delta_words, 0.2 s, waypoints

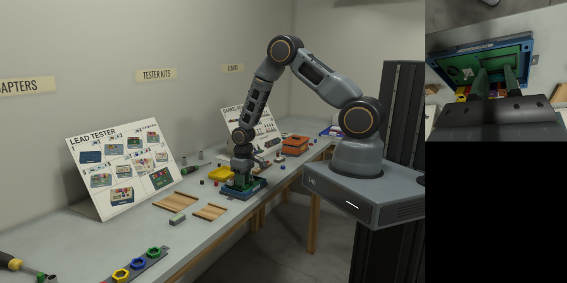R 114 494 1146, 0 100 0, -58 0 -81, 30. Base. Camera 540, 0 28 96, 100 1 0

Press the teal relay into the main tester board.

R right 1 down 1 tipaway 0 open 13
